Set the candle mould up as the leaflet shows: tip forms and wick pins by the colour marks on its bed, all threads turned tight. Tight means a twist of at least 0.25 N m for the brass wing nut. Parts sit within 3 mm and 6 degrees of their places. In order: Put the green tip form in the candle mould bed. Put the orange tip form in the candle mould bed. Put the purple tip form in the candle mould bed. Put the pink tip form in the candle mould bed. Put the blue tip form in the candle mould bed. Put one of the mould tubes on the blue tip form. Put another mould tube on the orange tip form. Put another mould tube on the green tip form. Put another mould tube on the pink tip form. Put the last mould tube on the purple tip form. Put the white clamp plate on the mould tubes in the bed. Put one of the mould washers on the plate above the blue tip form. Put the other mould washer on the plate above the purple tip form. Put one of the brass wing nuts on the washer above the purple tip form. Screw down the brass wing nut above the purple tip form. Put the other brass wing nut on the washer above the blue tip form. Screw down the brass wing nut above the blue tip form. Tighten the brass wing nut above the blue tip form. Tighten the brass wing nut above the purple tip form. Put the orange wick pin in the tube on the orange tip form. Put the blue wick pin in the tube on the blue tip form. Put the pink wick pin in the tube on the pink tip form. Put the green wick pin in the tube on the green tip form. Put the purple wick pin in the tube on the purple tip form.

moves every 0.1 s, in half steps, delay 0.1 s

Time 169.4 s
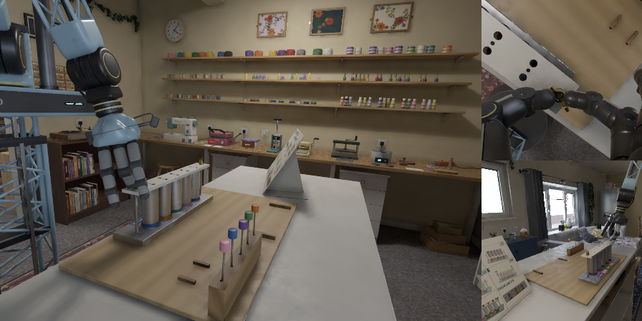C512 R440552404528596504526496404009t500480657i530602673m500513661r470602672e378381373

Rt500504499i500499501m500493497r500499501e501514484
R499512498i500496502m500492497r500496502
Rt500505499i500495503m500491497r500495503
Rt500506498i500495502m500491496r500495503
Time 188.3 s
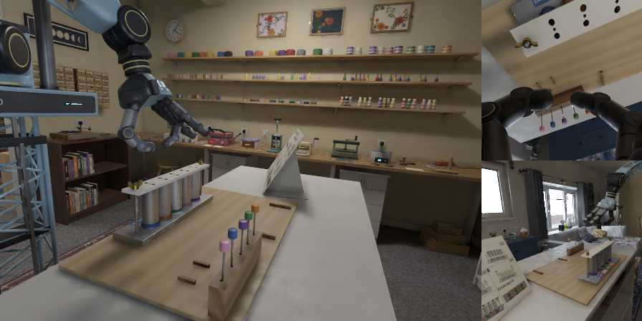C512 R455528406528596496568483572020t500477658i530623659m500521660r470624658e359413338

R519504506495486490500e513450535
R518502510495484490500e514450537
R516500509495484490500e513448541
R516500509495484490500e512448543
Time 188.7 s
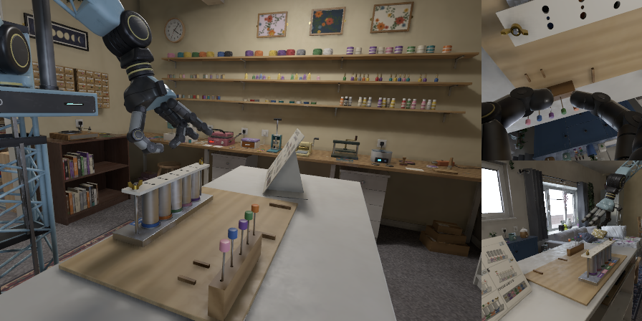C512 R459528408535594496558482579020t500477658i530623659m500521660r470624658e362403345

R514498510495482490500e510448545
R512496510495480490500e509448547
R511494512495480490500e509448548
R511494512496480493500e508450550
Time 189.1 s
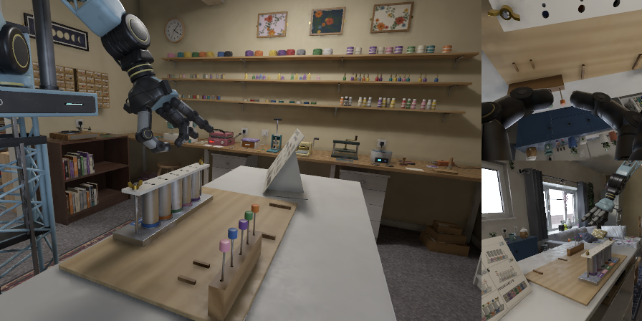C512 R462527410542591497545482587020t500477658i530623659m500521660r470624658e365392355

R509494511496478493500e507450554
R507492511496476493500e506448558
R506492514495476494500e507450561
R506492516495474494500e508452563
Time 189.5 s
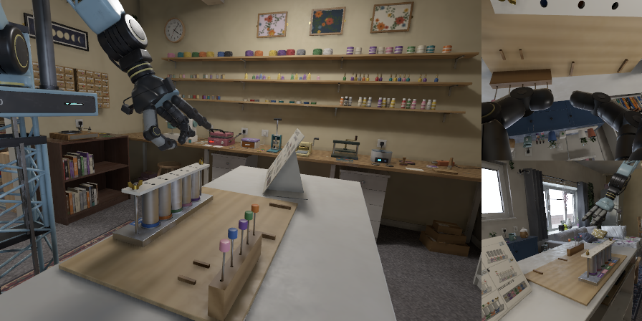C512 R464526413547588502529482594020t500477658i530623659m500521660r470624658e367381366

R504492520495470494500e507454567
R500492521497468497500e509454569
R498494520496466499500e511458570
R497496518498466499500e512464564
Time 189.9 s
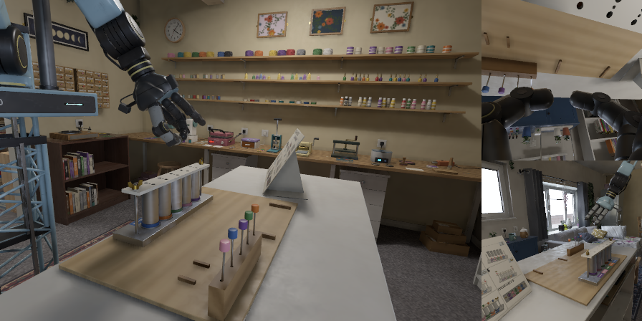C512 R465524417549587509508485599020t500477658i530623659m500521660r470624658e369372379

R495498515498466501500
R490500514497468503500
R488502511496470505500
R485506508496472507500
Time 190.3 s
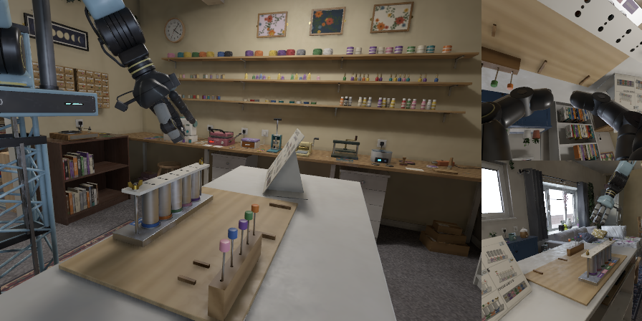C512 R464523421545587519483487598020t500477658i530623659m500521660r470624658e371366390

R486506504495472509500
R483506501495474509500e515488542
R482506499495474509500e511490534
R478506496493476510500e513492535
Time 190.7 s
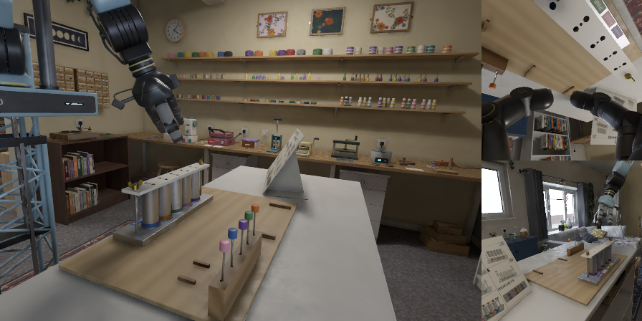C512 R460524422536590525464489592020t500477658i530623659m500521660r470624658e374364399

R479506494492478512500e512492537
R478504489492478512500e513492535
R477504487492478512500e511494534
R477502485492480512500e511494533
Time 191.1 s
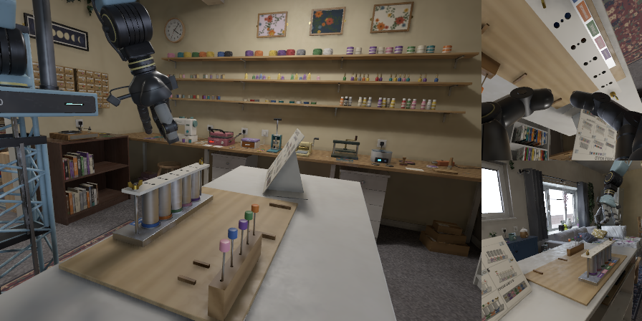C512 R455525421524593526449489585020t500477658i530623659m500521660r470624658e377362405

R478502483492482512500e509494532
R478500481492484512500
R477498481492484512500
R477496481490484512500
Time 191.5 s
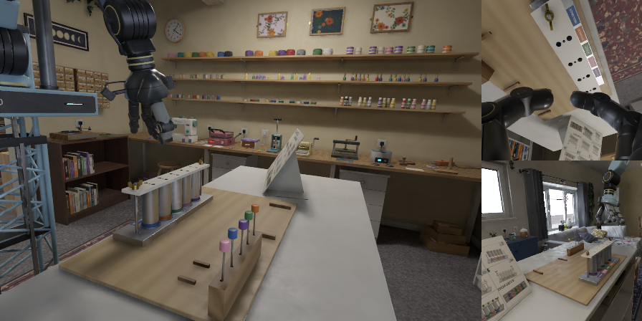C512 R450525417513596524438489578020t500477658i530623659m500521660r470624658e379361411

R479496479490486512500e506494529
R481496480491488510500e507496527
R483496480493490510500e504496522
R483494480493490510500e504498520
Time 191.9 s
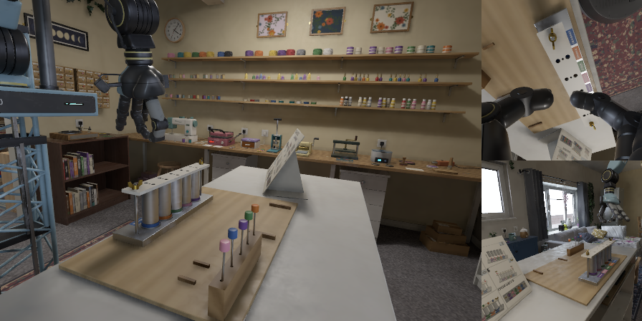C512 R445523412503598519431489571020t500477658i530623659m500521660r470624658e379360415

R485494481493490510500
R486494483493492508500
R487494481493494508500
R488494484494494507500
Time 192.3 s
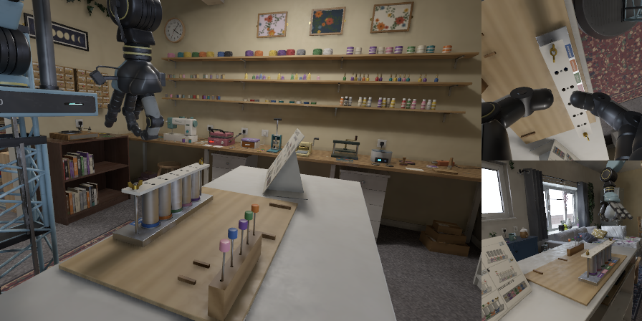C512 R442522408495599514427487567020t500477658i530623659m500521660r470624658e380360418

R491496487494494505500
R493498489496496505500e502498515
R494498492496498505500e504498514
R495498494497498503500e502498509
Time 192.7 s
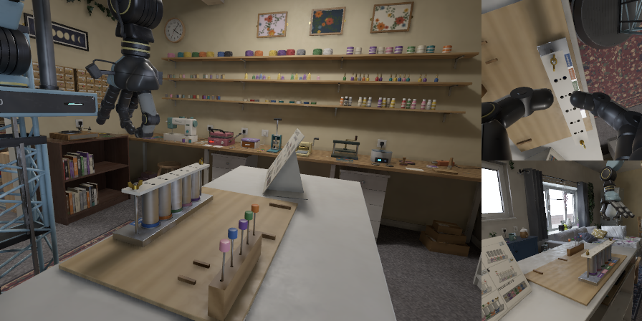C512 R439520405491599510425486564020t500477658i530623659m500521660r470624658e380360420

hold
hold
hold
hold
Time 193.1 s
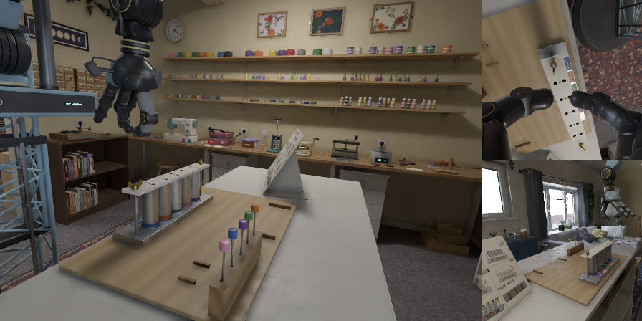C512 R439520404489599509424486564020t500477658i530623659m500521660r470624658e380359421

R500508500
R500520500e499518502
R500536500e498534501
R500548500e500544500
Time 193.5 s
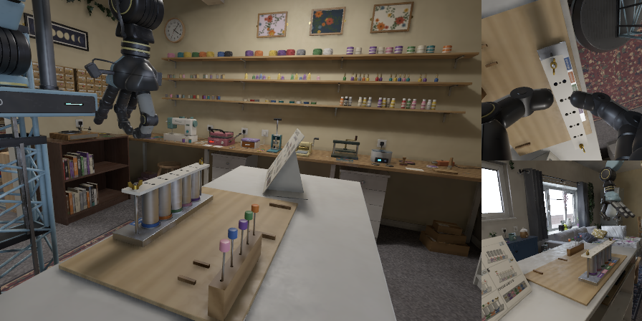C512 R439522404489599509424486564020t500477658i530623659m500521660r470624658e381361421

R498554499e505546497
R500550500e502544499
R500546500e500542500
R500544500e498540499
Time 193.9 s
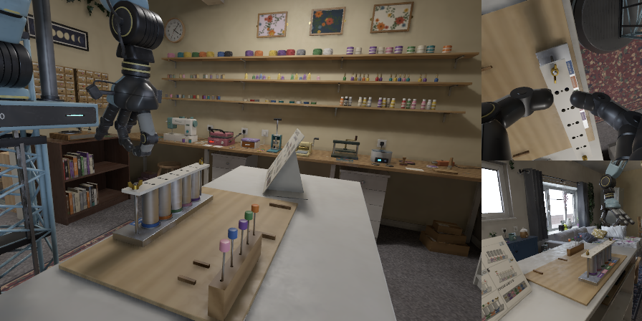C512 R439532404489599509424486564020t500477658i530623659m500521660r470624658e381370421

R500544500e498540499
R500542500e498540501
R500538500e495538503
R500530500e490536505
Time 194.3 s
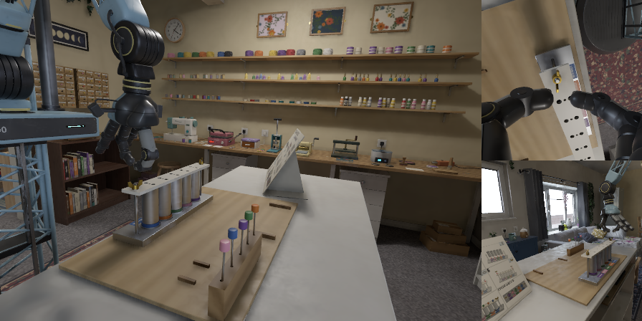C512 R439541404489599509424486564020t500477658i530623659m500521660r470624658e381379421

R500518500e490522505
hold
hold
hold
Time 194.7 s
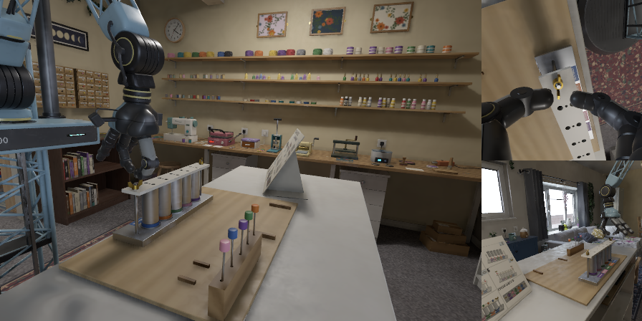C512 R439545404489599509424486564020t500477658i530623659m500521660r470624658e380384422

hold
R498504499i500502498m500499500
R498506499i500503497
R500506500
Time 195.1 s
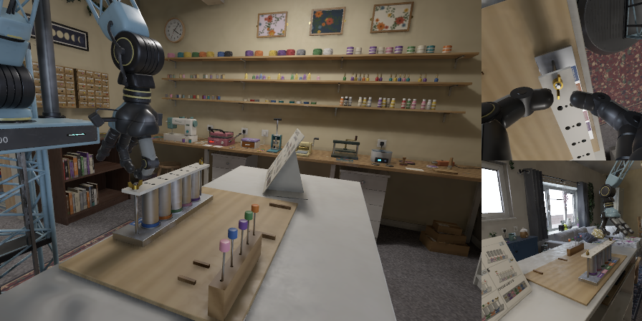C512 R439545404489599509424486564020t500477658i530623659m500521660r470624658e380384421

hold
hold
hold
R500516500500498500500e506506487
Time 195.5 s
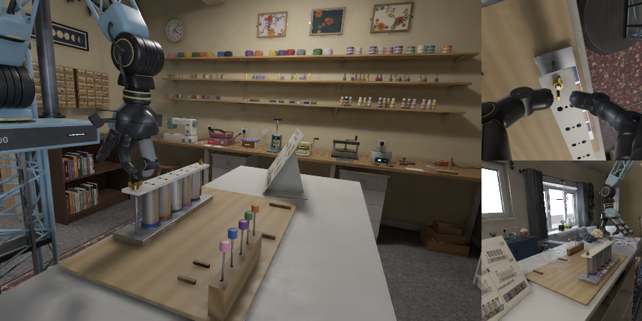C512 R439546404489599509424486564019t500477658i530622659m500520660r470624658e380385421

R500530500t500502500i500502498m500498500e514512475
R501538498500498500500t500501500m500499500e518516474
R500534500t500502499i500501499m500496498r500499500e516514475
R499520502t500501500i500503497m500499500r500501499e507508483
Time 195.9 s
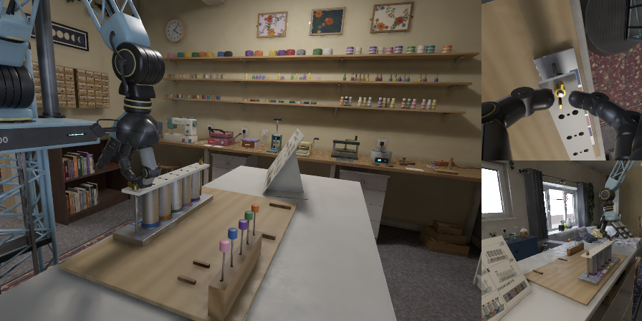C512 R439551404489599509423486563017t500479658i530622660m500519660r470623658e383387417

R500508500t500504500m500496500
Rm500496501
Rt500504501
Rt500499500m500495500
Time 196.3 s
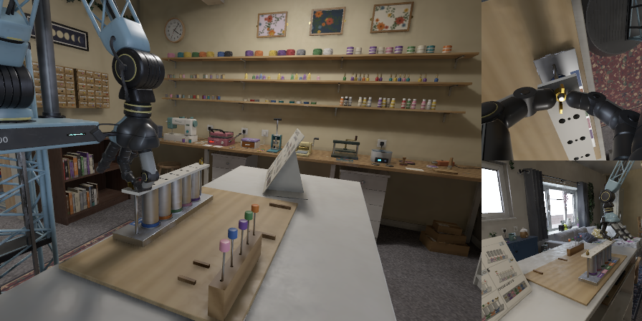C512 R439553404489599509423486563010t500481658i530621660m500515660r470622659e384388415

Rt500501499i500503497m500498498
Rt500502498i500501499m500496497r500499501
R500502500500506500500i500499501r500497502
R500502500500540500500t500504498i500498501m500496498r500496503
R500502500500578500500i500498501m500496499
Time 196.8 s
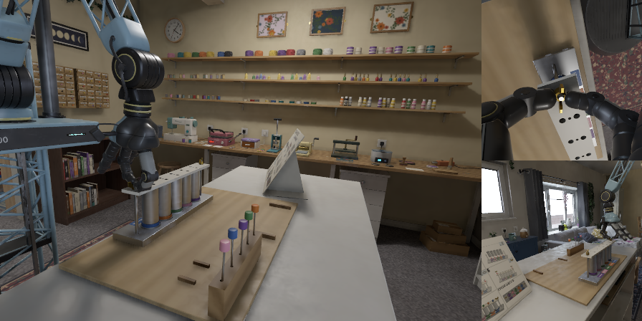C512 R439553404490599509426486566009t500481658i530619662m500514659r470620661e384388415

R500502500500596500500r500494505
R500504500500600500500i500494504m500496499r500493505e494492519
R500504500502600501500i500492506m500494498
R500504500502598499500t500504498i500492505r500496503
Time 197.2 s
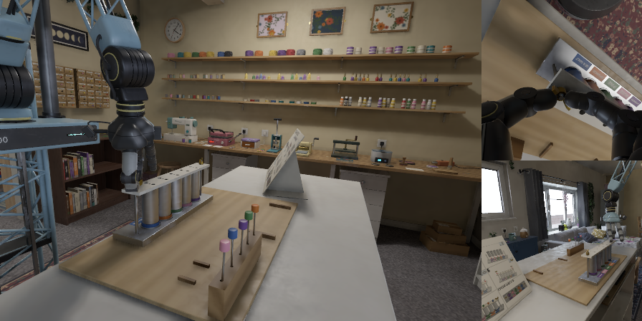C512 R439552404498599513488486598008t500482657i530614665m500514659r470613666e383387418

R500504500501598498500t500505498i500492505m500493497r500494504e493490529
R500504500500598500500i500492505m500492497r500493504
R500504500500598500500t500506497i500492504m500491496
R500504500500598500500i500492504r500494503
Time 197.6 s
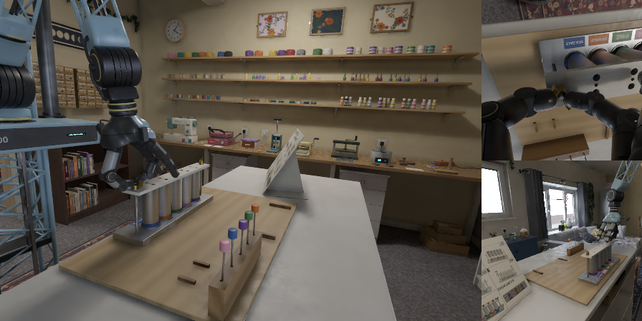C512 R439552404508599511557486581008t500482658i530604671m500514660r470606671e382385424

R500504500500596500500i500493503r500493504
R499504502500594500500r500492504e507498552
R501504502500588500500i500497502
R501504502500582500500
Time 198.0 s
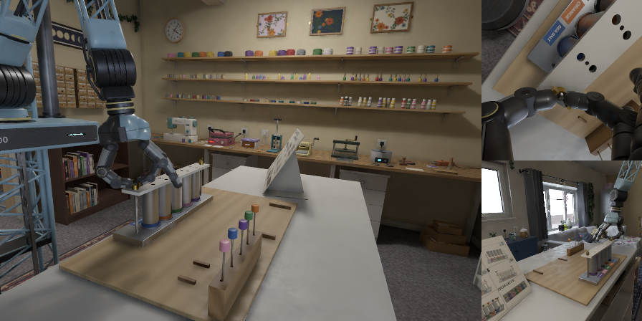C512 R439552404513599503596486524008t500482658i530597675m500514660r470598675e382384433

R502504501500564500500i500498501r500498501
R502504501500534500500
hold
hold
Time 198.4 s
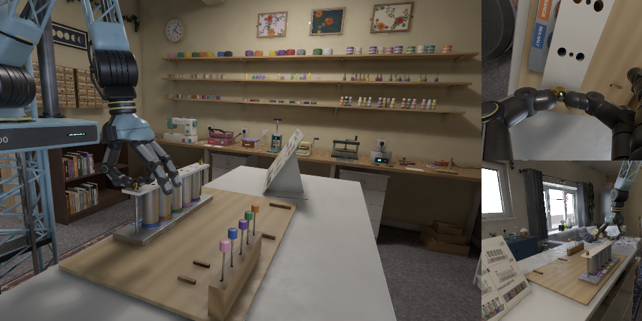C512 R439552404513599498598486487008t500482658i530594676m500514660r470595676e384384441

R501504502500526500500e507504525
R501504502500552500500
R501504502500564500500
R501504502500562500500e518514560
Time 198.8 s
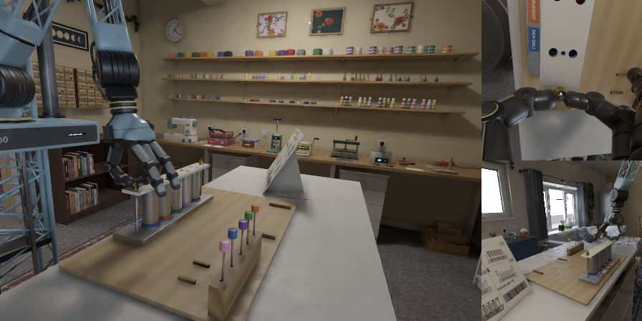C512 R439552404513599495592486464008t500482658i530594676m500514660r470595676e385385446

R501504502500540500500
hold
hold
hold
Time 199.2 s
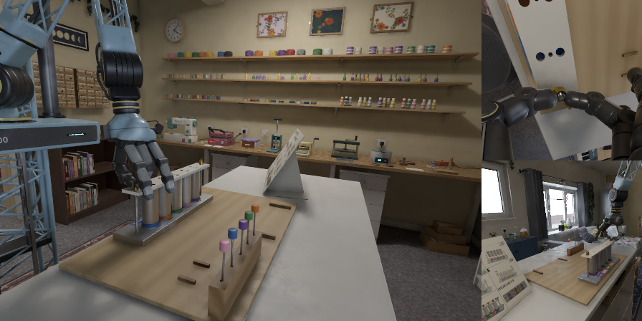C512 R439552404511599492581486443009t500482658i530594676m500514660r470595676e387386454

R501504502500524500500
R501504502502550499500e518516551
R503506503501560498500
R503506503500556500500
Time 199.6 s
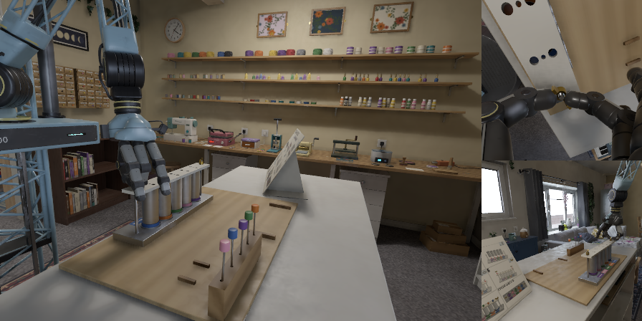C512 R439552404509599490566486426009t500482658i530594676m500514660r470595676e389388459

R503504503500536500500
hold
hold
R502506501500526500500
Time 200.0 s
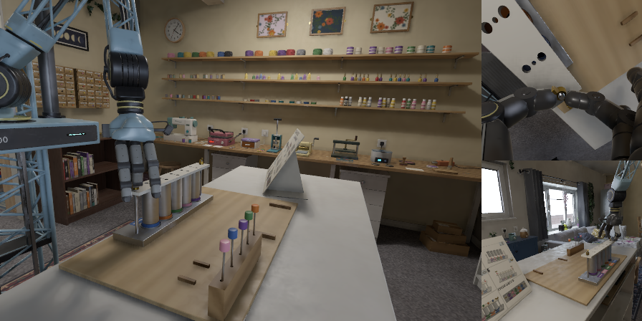C512 R439552404507599488550486414009t500481658i530594676m500514660r470595676e392391467

R502506501502550501500
R503506503500558500500
R502506501500556500500
R500504500500536500500
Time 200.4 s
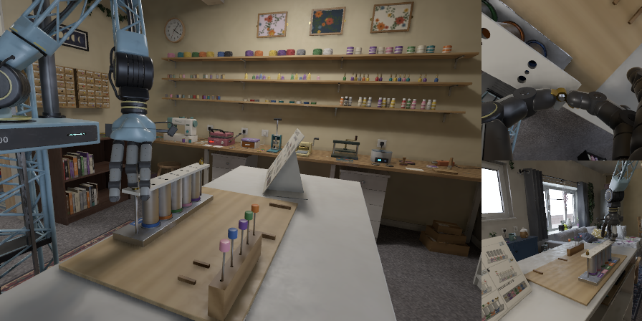C512 R439552404503599486521486403014t500480658i530594676m500517661r470595676e395395474

Rm500485492r500499500
hold
hold
R499508498501486502500m500486493r500501500
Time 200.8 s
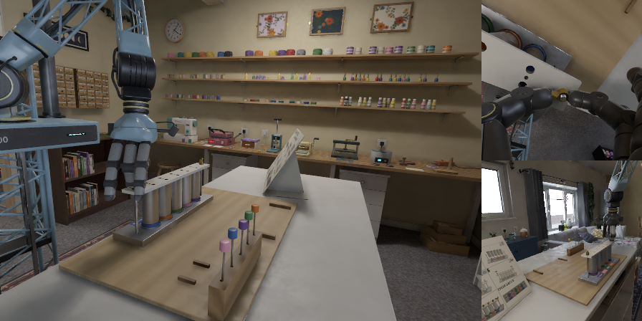C512 R439552404502599486512486402018t500477659i530594676m500519662r470594676e396397478

R497506495501464502500t500508497i500508496m500489495r500508496
R497504495500446500500t500503498i500517491m500497497r500517491e480472448
R499496496500436500500t500499500i500525485m500503499r500522487
R498476499500442500500t500498500i500517489m500505500r500521485
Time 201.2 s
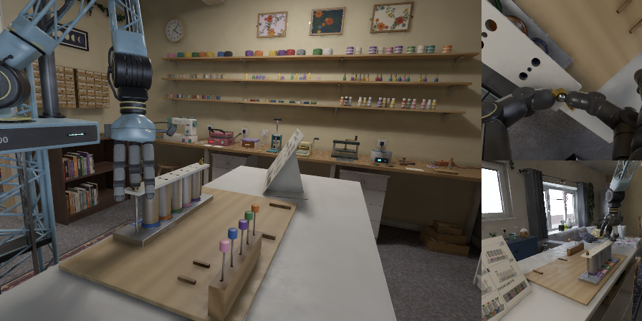C512 R439553404506599487541486410012t500480657i530606670m500516660r470606671e394393472

R498460499500458500500t500497501i500514489m500505501r500515489
R498470501500478500500t500498500
Rt500499500m500501500
hold
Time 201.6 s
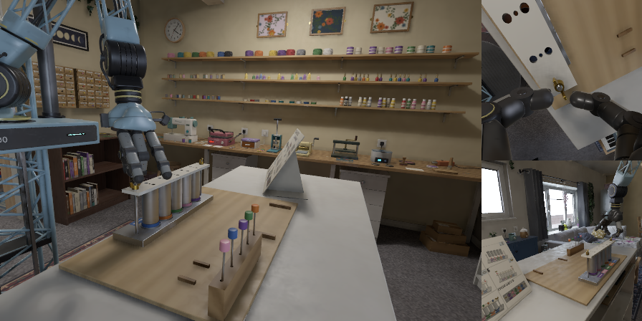C512 R439546404509599489563486424020t500477658i530624658m500521660r470624657e385387464

hold
R499482504500494500500t500501500m500499500
R503468511500484500500
R509472528500460500500
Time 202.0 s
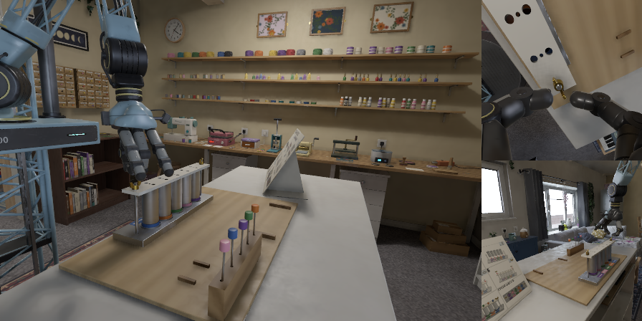C512 R439544404509599489565486426019t500477658i530625657m500520660r470625657e384386464

R515490542500436500500
R519500549500424500500e476484468
R520502552500422500500
R520502554500422500500
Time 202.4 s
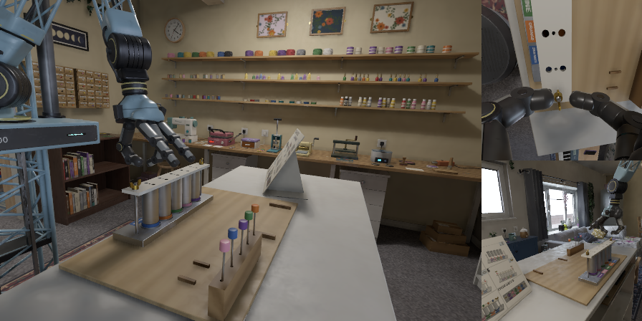C512 R443541413513599494592486463018t500478658i530625657m500520660r470625657e377381460

R520502552500424500500
R518502551502424501500
R520502552502424501500
R520502552500422500500
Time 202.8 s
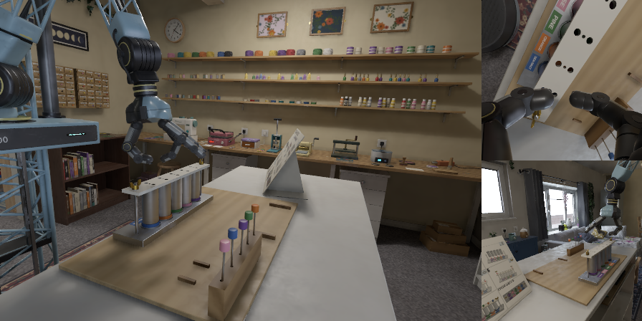C512 R447541425513599502597487520018t500478658i530625657m500520660r470625657e375380454

R520504552500422500500e508504486
R520504554502424501500e512506489
R522504552502424499500e514506487
R520502552502424499500e517506491
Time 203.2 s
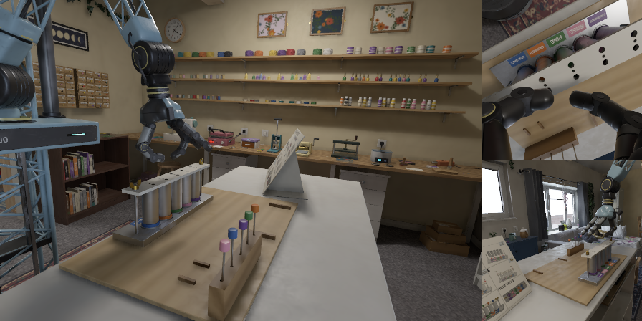C512 R451542437509599509570487570018t500478658i530625657m500520660r470625657e377381451

R520502552502424501500e519508493
R520504554500424500500
R522504552500422500500
R522502552500422500500
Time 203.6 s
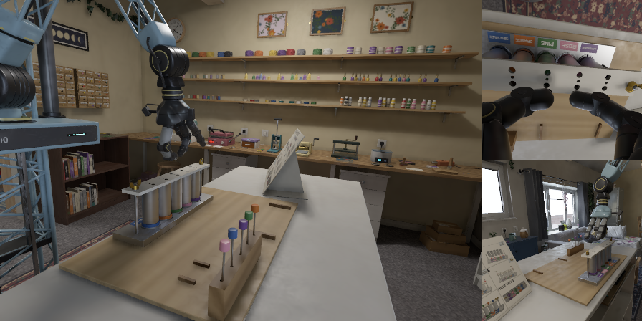C512 R455542448503599513521487597018t500478658i530625657m500520660r470625657e381383449

R521504554502424501500
R521504554502424501500
R520502552500424500500e526514510
R520504554500424500500e525516514
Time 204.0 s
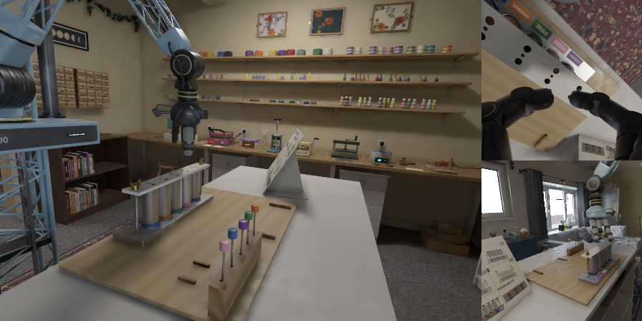C512 R460542459495599513464486592018t500478658i530625657m500520660r470625657e387386449

R521504556500424500500e526516512
R520504554500424500500e526518510
R520502554500424500500e526516510
R519504556500424500500e526518512
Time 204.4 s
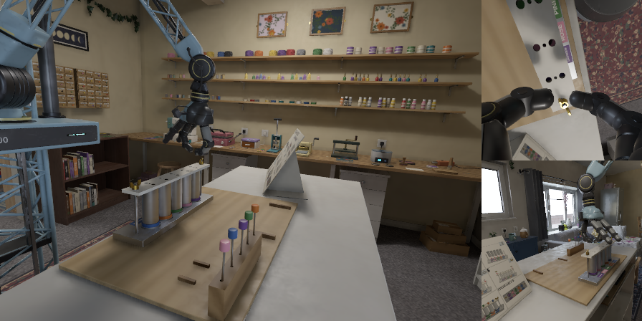C512 R464542471488599508420486558018t500478658i530625657m500520660r470625657e393389451

R520506552500428500500e525518514
R514518537500446500500
R507526525501466498500
R505520512501484498500
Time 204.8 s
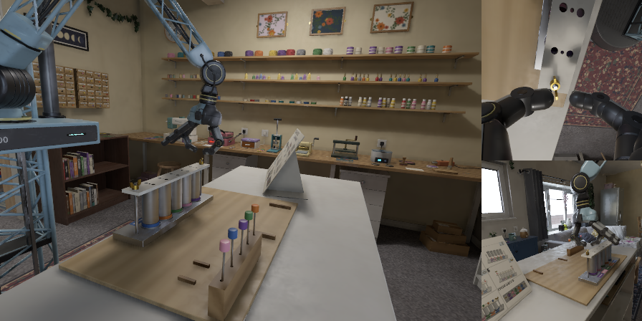C512 R467544480486599502402486515018t500478658i530625657m500520660r470625657e399394454

hold
hold
hold
R501516498500496500500
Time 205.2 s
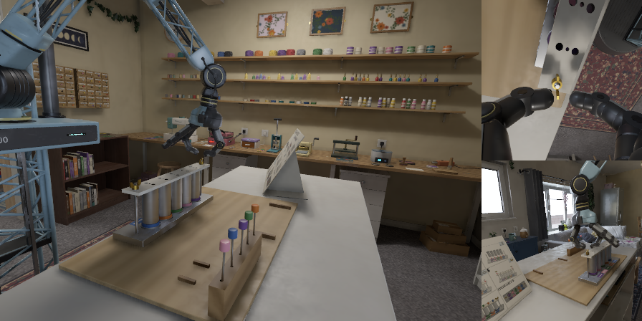C512 R468546481486599501402486511018t500478658i530625657m500520660r470625657e400395455

R501528496500492500500t500501500m500498500
R501536496t500500499m500499500
R501532498t500502499i500498502m500496498r500497502
R500520500t500501500i500500499m500499500r500499500
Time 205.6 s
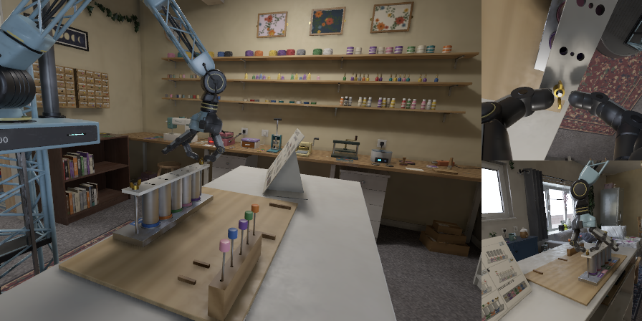C512 R468551481486599501401486507017t500478657i530625657m500519660r470625657e403397454

Rt500504501m500496501r500501499
Rt500504501i500501499m500496501
Rt500504500i500503497m500495500
Rt500499500m500495500
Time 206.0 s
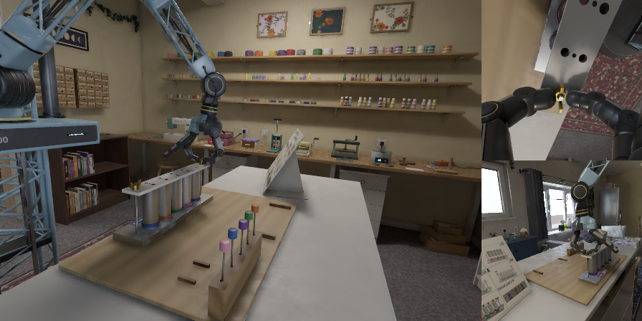C512 R468553481486599501401486507010t500481658i530621660m500515660r470625656e404398455

Rt500501498i500503497m500497498r500499501
Rt500504497i500500499m500494496r500494505
R500504500500506500500t500504498i500498501m500496497r500493506
R500502500500538500500i500498501r500492506
R500502500502572501500r500493506e490494514
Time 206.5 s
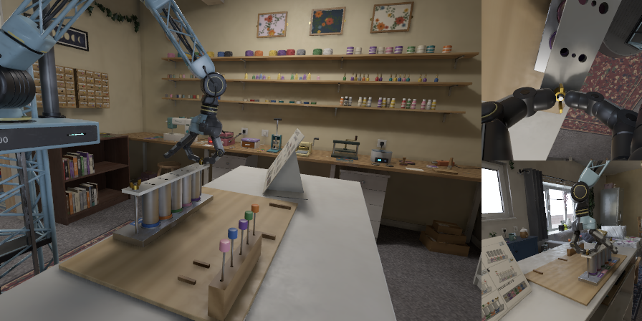C512 R468553481486599501401486509009t500481658i530617664m500513660r470621660e404398455

R501502498502588501500i500503498r500493505
R501504498500592500500i500504497
R500504500500592500500
R498504499500592500500
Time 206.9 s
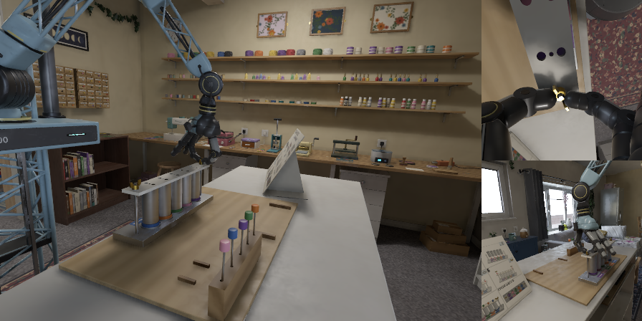C512 R468553481489599509423486563009t500481658i530615666m500513659r470612667e402397457

R500504500500592500500t500504498i500501499m500495498r500498501e479488527
R502502501500592500500t500505498i500500499m500494498r500496503
R502502501502592501500i500499501m500493498r500495503
R500502500502592501500t500506497i500499500m500492497r500494504e477490537
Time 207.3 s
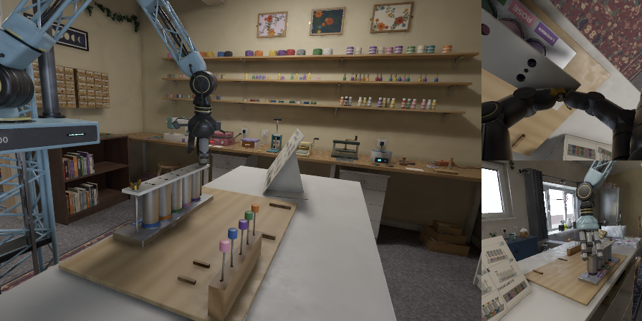C512 R468553481497599513480486597010t500481658i530613667m500514659r470610668e398394462

R500504500500592500500r500493504
R501504502498588499500i500499500r500493504
R500502500500556500500i500501499m500491496r500494503
R500502500500520500500t500507496i500502499r500495503
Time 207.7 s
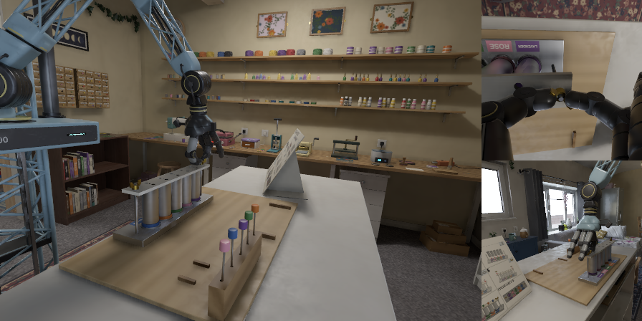C512 R469553481506599513545486588010t500481658i530607671m500514660r470602673e393393470

Rr500495502
hold
R500504500500506500500
R500504500500528500500
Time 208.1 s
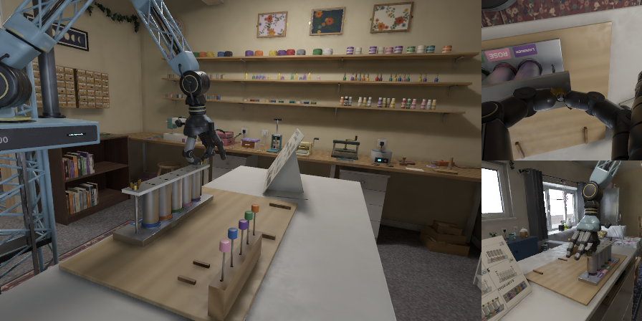C512 R469553481507599512552486584010t500481658i530607671m500514660r470595676e393393471

R500504500500550500500
R499504502500562500500e481502549
R499504502500560500500
R499502502498540499500
